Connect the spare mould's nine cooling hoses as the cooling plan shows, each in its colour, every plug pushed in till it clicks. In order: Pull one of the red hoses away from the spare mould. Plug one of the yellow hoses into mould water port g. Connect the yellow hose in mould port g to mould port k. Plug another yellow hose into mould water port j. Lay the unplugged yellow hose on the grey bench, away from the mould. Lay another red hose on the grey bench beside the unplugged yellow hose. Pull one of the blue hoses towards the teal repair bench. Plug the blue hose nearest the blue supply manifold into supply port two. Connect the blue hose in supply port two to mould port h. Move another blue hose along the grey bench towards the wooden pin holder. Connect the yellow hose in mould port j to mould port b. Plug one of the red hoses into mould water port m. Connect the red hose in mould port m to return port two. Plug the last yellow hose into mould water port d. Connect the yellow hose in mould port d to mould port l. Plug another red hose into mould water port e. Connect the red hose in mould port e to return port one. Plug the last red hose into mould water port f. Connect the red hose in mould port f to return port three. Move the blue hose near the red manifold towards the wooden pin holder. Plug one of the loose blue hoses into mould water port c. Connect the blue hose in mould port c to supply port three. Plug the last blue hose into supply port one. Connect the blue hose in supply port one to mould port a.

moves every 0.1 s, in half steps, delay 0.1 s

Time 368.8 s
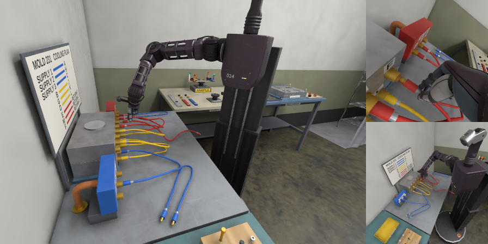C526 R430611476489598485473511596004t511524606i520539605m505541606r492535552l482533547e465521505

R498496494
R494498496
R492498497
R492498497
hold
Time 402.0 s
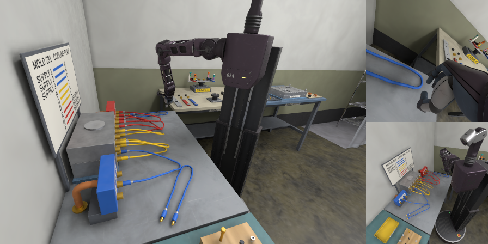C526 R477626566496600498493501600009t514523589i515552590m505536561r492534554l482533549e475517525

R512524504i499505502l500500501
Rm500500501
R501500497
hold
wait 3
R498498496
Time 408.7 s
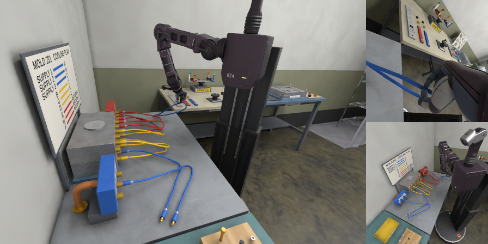C526 R503604530515599493544499590002t515526591i516542592m506538553r492536547l482535543e473497521

R522522391498542501500
R520522392500542500500
R520522392500538500500
R523520393498534501500
R525518394498532501500
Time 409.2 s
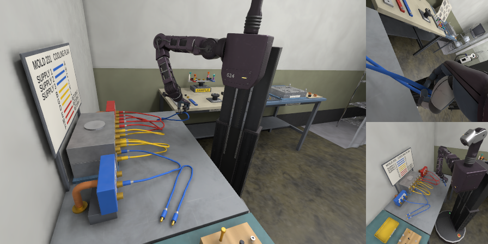C526 R508610502512599488573500568002t515526591i516542592m506538553r492536547l482535543e472510522

R526518392499528498500
R526516392499524498500
R527514393498522501500
R528514395498518501500
R529514393500518500500
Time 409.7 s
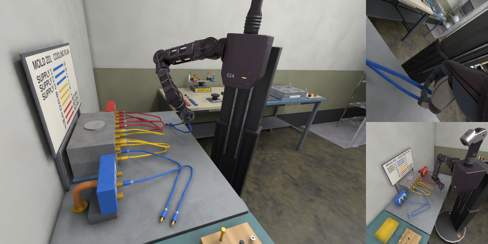C526 R515614473509599485587500549002t515526591i516542592m506538553r492536547l482535543e473531517

R530514394500516500500
R532514396498514501500
R534516395498514501500
R536516394500512500500e516560418
R538516398500510500500t501512494e510542409
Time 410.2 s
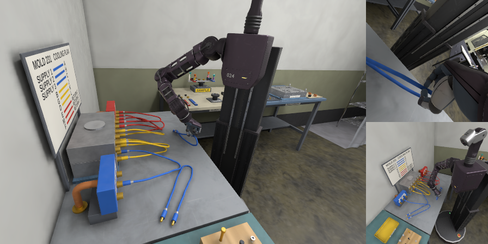C526 R523618445507598484593500537002t515526591i516542592m506538553r492536547l482535543e476554501

R539518397498508501500e509532401
R540520399498508501500e518532404
R541518401498508501500
R541518401500506500500
R541518401500506500500
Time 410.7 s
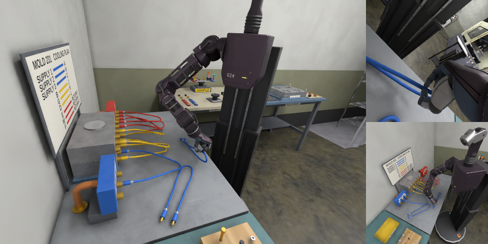C526 R533624418505599484595500530002t515526591i516542592m506538553r492536547l482535543e481564476

R537522402498508501500
R530526412498508501500
R516530424498506501500
R504534438498506501500
R496538448498508501500
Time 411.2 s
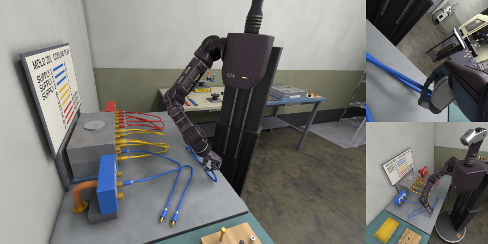C526 R539631394505599484597499524002t515526591i516542592m506538553r492536547l482535543e493569454

R493538453498508501500
R495532461499506503500
R497522471499504503500
R498512484
hold
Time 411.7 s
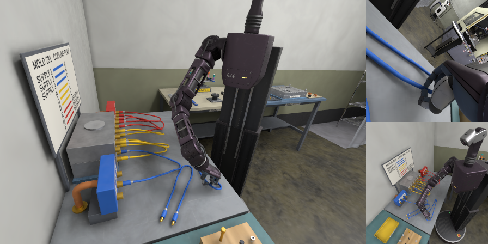C526 R538639384503599483598500519002t515526591i516542592m506538553r492536547l482535543e502570444

hold
hold
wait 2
R503500501
R503502503
hold
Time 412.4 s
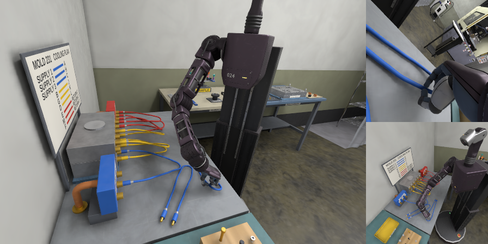C526 R537639384503598483598500519002t515526591i516542592m506538553r492536547l482535543e502570443

R503500501
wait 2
R502506499
R502512499
R503514501t500508496i501495495m500500502r500500501l500500501
R503512501t499500499i499507499m500499506r500499503l500499503
